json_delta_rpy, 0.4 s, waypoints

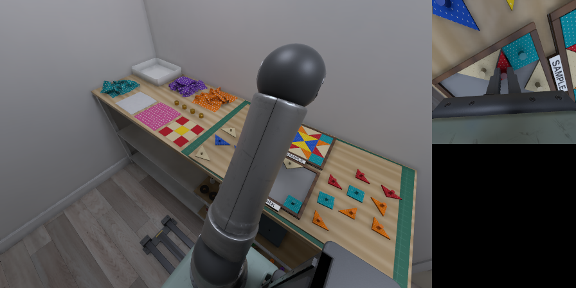R 99 -453 868, 0 0 -100, -39 -92 0, 12. Base. Camera -18 87 1486, 43 -54 -72, -79 -62 0

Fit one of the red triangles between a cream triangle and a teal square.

{"arm": {"position": {"x": 2.2, "y": 0.4, "z": -10.6}, "grip": 0.00}, "base": {"forward": -0.1, "left": 0.0, "turn_left": 0.0}}
